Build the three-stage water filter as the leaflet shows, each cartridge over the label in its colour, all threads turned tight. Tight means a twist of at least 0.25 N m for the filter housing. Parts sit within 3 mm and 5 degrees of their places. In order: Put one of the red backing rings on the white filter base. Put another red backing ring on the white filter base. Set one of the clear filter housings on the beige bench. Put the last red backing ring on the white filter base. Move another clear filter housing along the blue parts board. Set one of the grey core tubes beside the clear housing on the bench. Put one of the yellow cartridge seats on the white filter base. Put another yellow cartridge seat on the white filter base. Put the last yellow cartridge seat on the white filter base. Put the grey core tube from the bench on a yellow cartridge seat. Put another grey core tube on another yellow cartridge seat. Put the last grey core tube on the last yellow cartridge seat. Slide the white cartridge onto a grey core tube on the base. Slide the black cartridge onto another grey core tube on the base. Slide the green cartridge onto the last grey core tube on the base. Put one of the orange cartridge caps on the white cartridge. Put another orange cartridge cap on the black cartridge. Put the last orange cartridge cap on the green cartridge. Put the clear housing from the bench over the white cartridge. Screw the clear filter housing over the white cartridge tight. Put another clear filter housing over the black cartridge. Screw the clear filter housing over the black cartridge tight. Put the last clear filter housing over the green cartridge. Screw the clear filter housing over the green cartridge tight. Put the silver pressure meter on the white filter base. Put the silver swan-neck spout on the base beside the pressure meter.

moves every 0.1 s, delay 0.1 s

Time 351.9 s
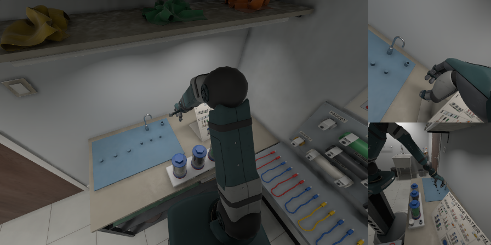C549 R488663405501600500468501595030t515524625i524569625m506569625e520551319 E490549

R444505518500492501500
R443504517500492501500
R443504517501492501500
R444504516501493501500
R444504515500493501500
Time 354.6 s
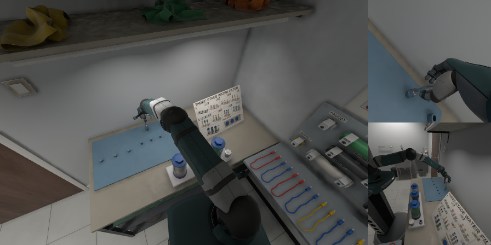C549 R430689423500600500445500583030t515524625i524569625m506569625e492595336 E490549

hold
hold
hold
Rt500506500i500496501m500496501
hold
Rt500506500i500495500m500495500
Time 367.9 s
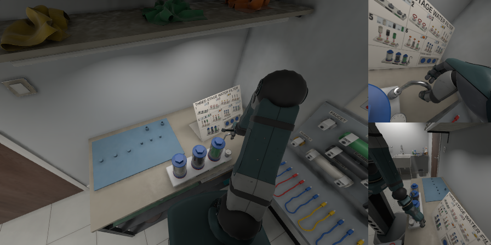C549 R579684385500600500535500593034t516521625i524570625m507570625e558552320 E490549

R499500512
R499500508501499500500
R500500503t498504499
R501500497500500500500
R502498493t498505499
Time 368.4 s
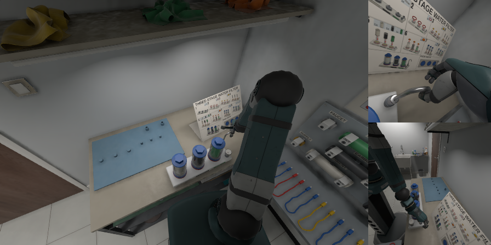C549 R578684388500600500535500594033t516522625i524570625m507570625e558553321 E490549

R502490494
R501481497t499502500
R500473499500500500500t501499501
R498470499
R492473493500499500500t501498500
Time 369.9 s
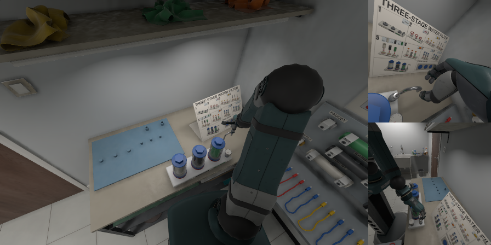C549 R576669383500600500534500594032t515523624i524570625m507570625e553543308 E490549

R511526503
R505528502
R501527500
R500524501
R500515506
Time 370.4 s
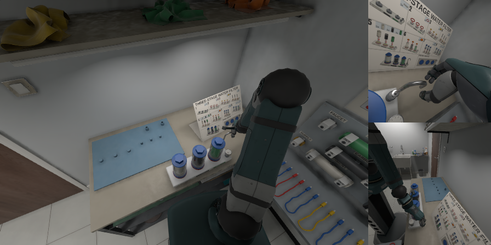C549 R579682384500600500536500593032t515523624i524570625m507570625e558551318 E490549

R499506511500499500500
R498501511
R498499510500499500500
R499499506
R500500501
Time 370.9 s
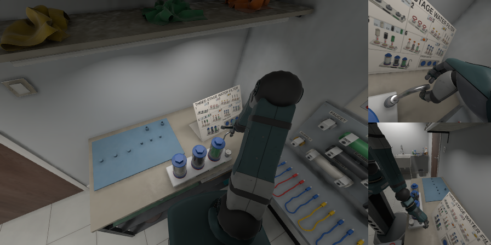C549 R578684389500600500534500594032t515523624i524570625m507570625e558554321 E490549

R501500496
R502498493
R501490494
R501481497
R500473499500500500500
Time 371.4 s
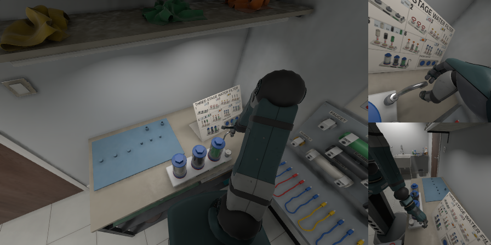C549 R578680387500600500534500594032t515523624i524570625m507570625e557550318 E490549

R499469499
R493472492
R487480486500499500500
R489489489
R495496496500499500500
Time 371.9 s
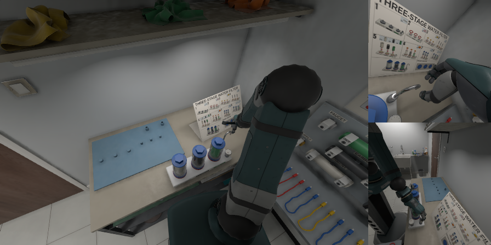C549 R575668383500600501533499594032t515523624i524570625m507570625e553542308 E490549

hold
hold
hold
hold
hold
R499504512500499500500
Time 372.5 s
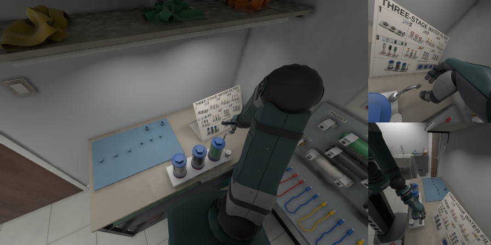C549 R575668383500600500533500594032t515523624i524570625m507570625e552542307 E490549

R497508525500498500500
R496512531499497500500
R497515529500497500500
R498522517
R499528506
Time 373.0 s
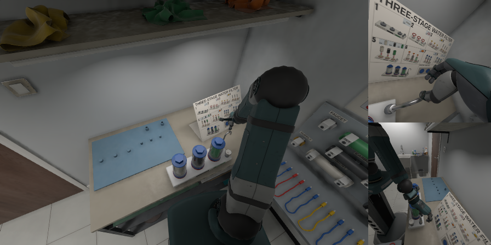C549 R573673395500600500529500596032t515523624i524570625m507570625e554550318 E490549

R501527499
R504520496500501500500
R506510494500502500500
R507503493500502500500
R505500495
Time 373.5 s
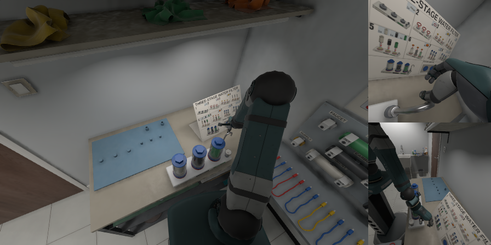C549 R575684394500600500531500595032t515523624i524570625m507570625e556555323 E490549

R502500498
R498500503
R495498506500499500500
R496490504
R498481502
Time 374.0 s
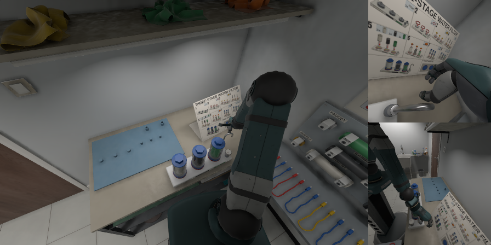C549 R575683394500600500530500595032t515523624i524570625m507570625e556554322 E490549

R499473500
R499470498
R500476488
R501485478500501500500
R501490473500502500500
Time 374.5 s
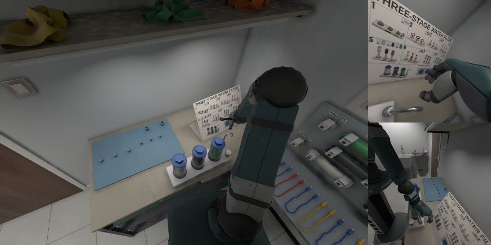C549 R574671391500600500531500595032t515523624i524570625m507570625e553546312 E490549

R501492474500502500500
R501495483
hold
hold
hold
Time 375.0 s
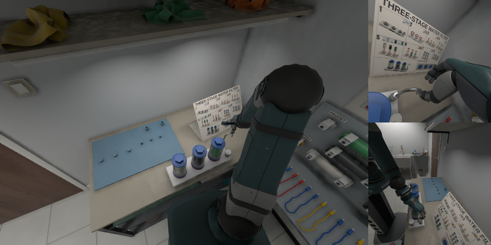C549 R575668383500600500533500595032t515523624i524570625m507570625e552542307 E490549

hold
hold
hold
R507510499500502500500
R513520499500504500500
R511527499
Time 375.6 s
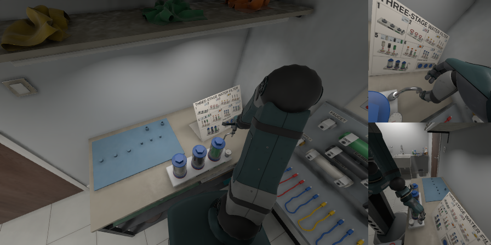C549 R577672382500600500535500594032t515523624i524570625m507570625e554545310 E490549

R505529500500501500500
R501527502
R501521504
R501512508
R501504512500499500500
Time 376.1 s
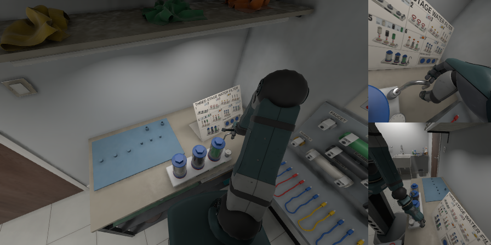C549 R579684384500600500536500593032t515523624i524570625m507570625e558552319 E490549

R499500513
R498499511500499500500
R499499507
R500500502
R501500496
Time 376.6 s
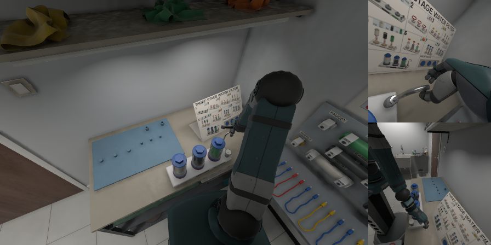C549 R578684389500600500534500594032t515523624i524570625m507570625e558553321 E490549

R501498492t500501500
R501490494
R501481497
R500473499
R499469499
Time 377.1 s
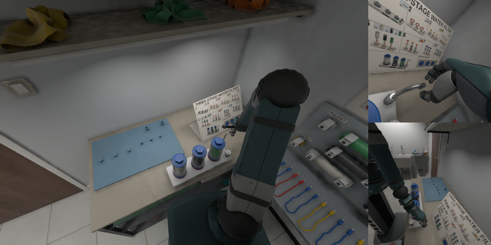C549 R579677386500600500535500594032t515524624i524570625m507570625e556549316 E490549

R493473493500499500500
R487480487500498500500
R489489490
R495496496
hold
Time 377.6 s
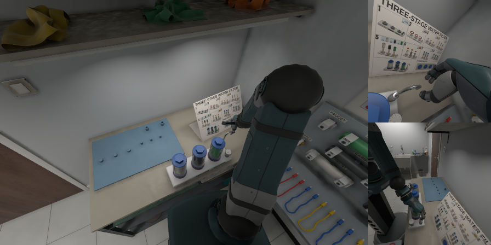C549 R575668383500600500533500594032t515524624i524570625m507570625e553542307 E490549

hold
hold
hold
hold
R494484496500499500500t500494500i500506500m500506500
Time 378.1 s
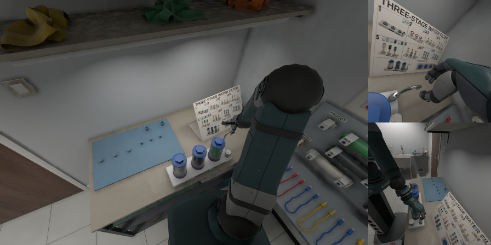C549 R575668383500600500533500594032t515524624i524570625m507570625e552542307 E490549

R487468491500498500500t500482500i500518500m500518500
R476462482500496500500t500470500i500529500m500529500
R468466476500494500500t500470499i500530499m500530500
R466470476500493500500t500479498
R468475477499494500500
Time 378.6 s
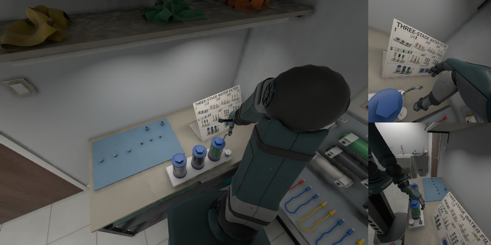C549 R563651374501600501525499597096t515491624i524604625m507603626e543533287 E490549

R475485482499495501500
R483494488499497501500
R491499495
R496500499500499500500
hold
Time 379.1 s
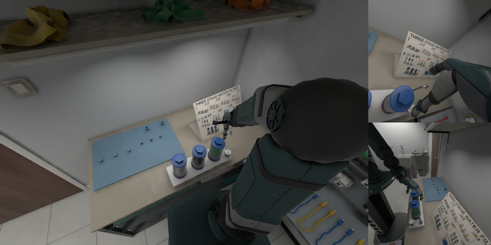C549 R555647368500600500520500598096t515488623i524606624m507606626e540532278 E490549

hold
R500487501
R500472501
R500461500
R500459499
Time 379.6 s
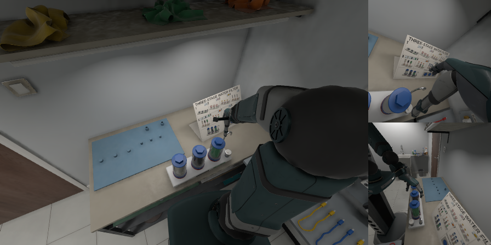C549 R555637368500600500520500598096t515488623i524606624m507606626e539531271 E490549

R500462500
R500468500
R500477501
R500486501
R500494500
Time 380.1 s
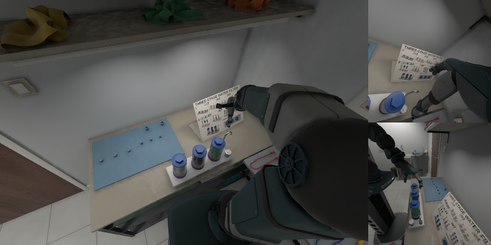C549 R555623368500600500520500598096t515488623i524606624m507606626e537531261 E490549

hold
hold
hold
hold
hold
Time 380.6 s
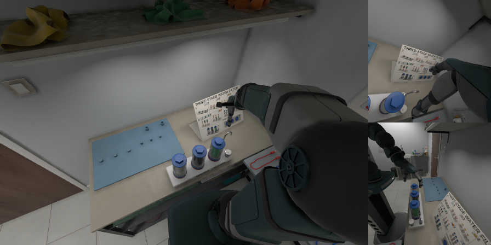C549 R555622368500600500520500598096t515488623i524606624m507606626e537531261 E490549

hold
hold
hold
hold
hold
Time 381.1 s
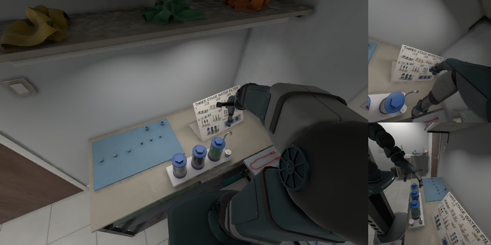C549 R555622368500600500520500598096t515488623i524606624m507606626e537531261 E490549

done
